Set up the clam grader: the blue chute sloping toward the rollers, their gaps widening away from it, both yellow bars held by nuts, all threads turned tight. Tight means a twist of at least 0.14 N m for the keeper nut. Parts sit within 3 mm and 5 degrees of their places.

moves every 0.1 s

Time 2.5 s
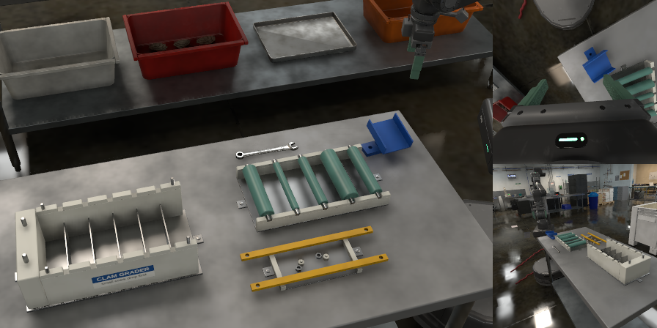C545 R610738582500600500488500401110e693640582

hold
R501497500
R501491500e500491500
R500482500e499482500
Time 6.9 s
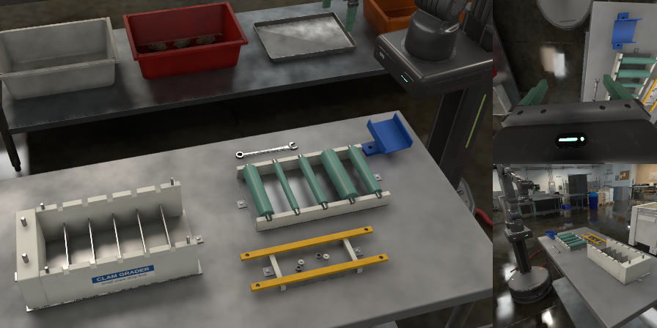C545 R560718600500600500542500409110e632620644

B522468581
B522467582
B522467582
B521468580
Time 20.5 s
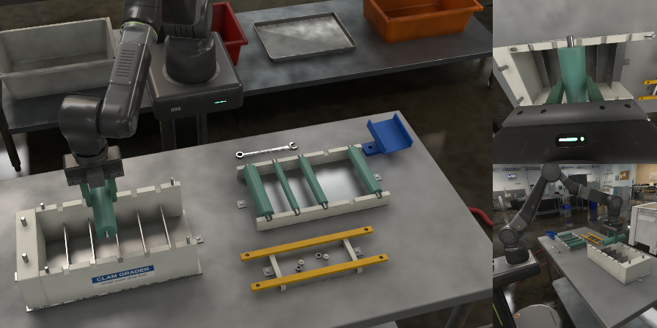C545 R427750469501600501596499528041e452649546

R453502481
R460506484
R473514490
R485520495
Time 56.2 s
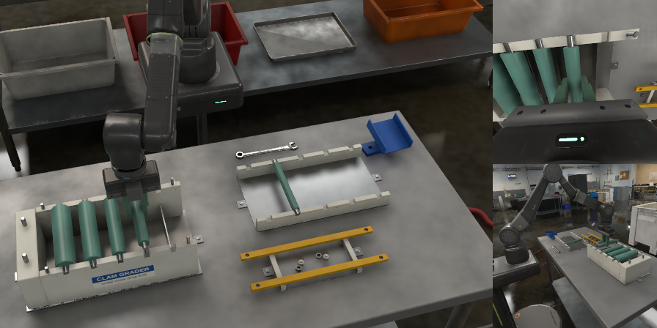C545 R444762473501600500596499528023e461649545

R503498501
hold
hold
hold
R500500502
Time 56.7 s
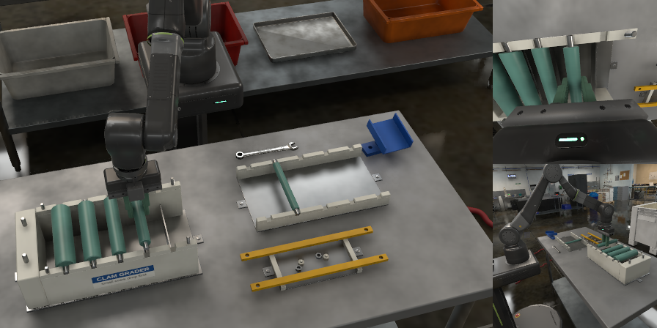C545 R445762473501600500596499528023e462648545

R499502502499500501500
R500506502
R501509501
R501511501
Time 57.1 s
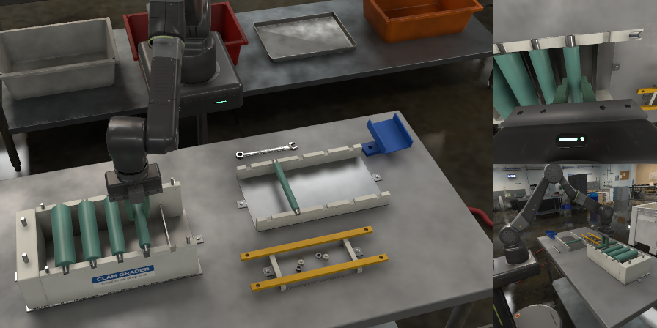C545 R444765473500600499596500528023e462649544

R500511501
R500506502
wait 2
R501500501500500500510
R501500501500500500507
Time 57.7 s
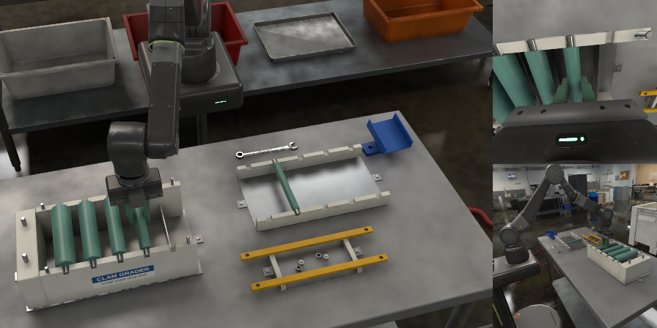C545 R444768473500600499596500528023e462651543

hold
hold
hold
hold
R500498502
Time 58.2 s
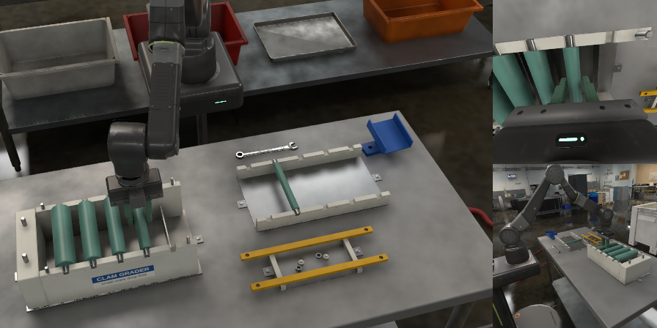C545 R444769473500600499596500528030e462651543

R500490502
R501480501
R504470502
R508465505
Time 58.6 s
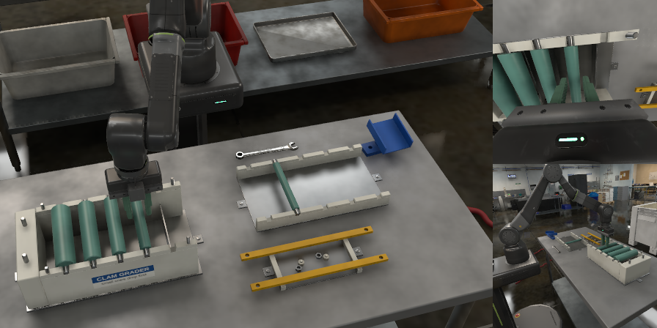C545 R445761473500600499596500528030e462647546

R519470511
R531480517
R542490522
R548496525
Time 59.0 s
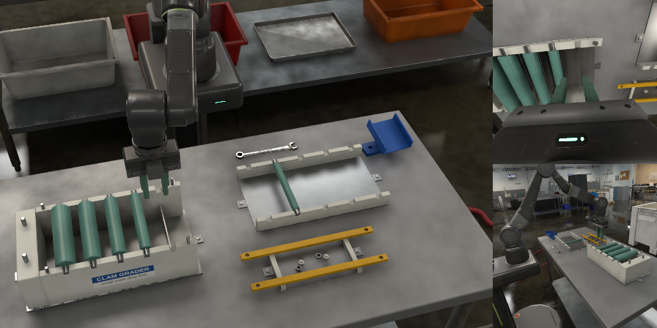C545 R457752479500600499596501528030e468640555

R551499527
R551500528501500499500
R550502528
R550506527
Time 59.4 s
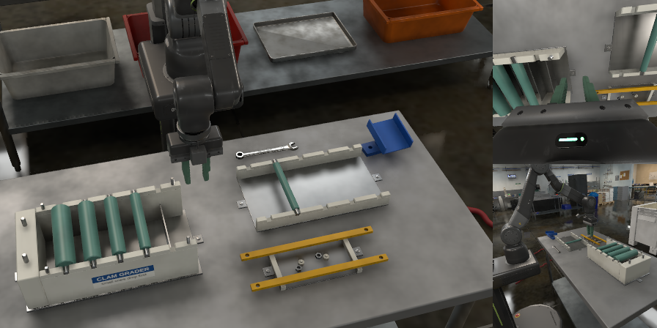C545 R478753491500600500596500528030e477636563

R550509527
R550511527
R549512526
R549513526
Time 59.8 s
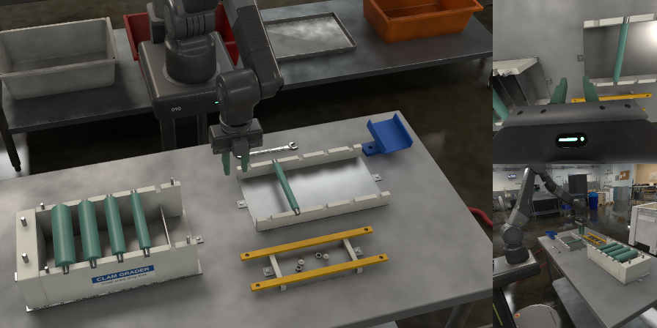C545 R499757502500600500596500528030e487635568

R549513527
R548513526
R543515524
R536517520
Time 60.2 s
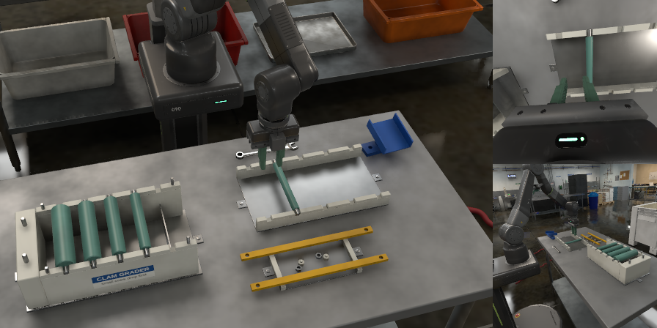C545 R520764513500600500596500528030e497637571

R524517514
R513515509
R505508504
R501502502
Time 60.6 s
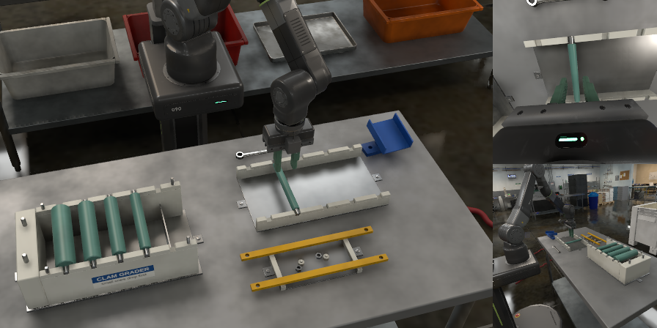C545 R527770517500600500596500528030e503639571

hold
hold
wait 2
R498500500
hold
